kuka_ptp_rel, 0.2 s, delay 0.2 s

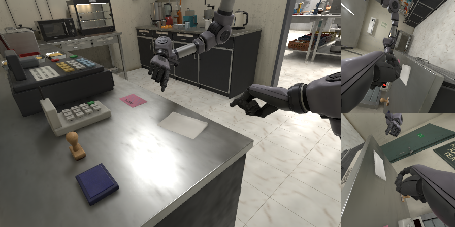R joints -6 19 85 -93 55 61, 454 -180 940, 57 25 -79, 12 92 37, 0, tips 32 78 95, 26 110 121, 5 40 64, -11 37 59, -27 36 54. L joints -17 24 94 -88 66 51, 351 169 942, 50 -38 -78, 17 92 -34, 0, tips 33 -78 95, 26 -110 121, 5 -40 64, -11 -37 59, -27 -36 54. Torso joints 594. Base. Camera 711 500 1229, -36 -79 -49, -89 45 -6

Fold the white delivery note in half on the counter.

END
